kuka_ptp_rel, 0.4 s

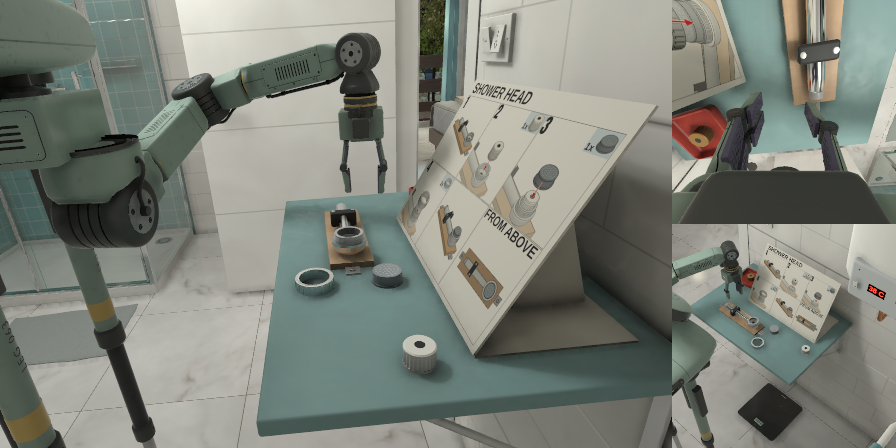R joints -75 108 74 104 69 100 -109, 660 153 77, 1 1 -100, -97 25 -1, 54. Torso joints 525. Camera 483 -644 327, 13 92 -38, 98 -17 -6

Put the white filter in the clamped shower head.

PTP_REL {A1 5.82, A2 1.26, A3 -2.53, A4 8.42, A5 -3.12, A6 -1.67, A7 -14.02}
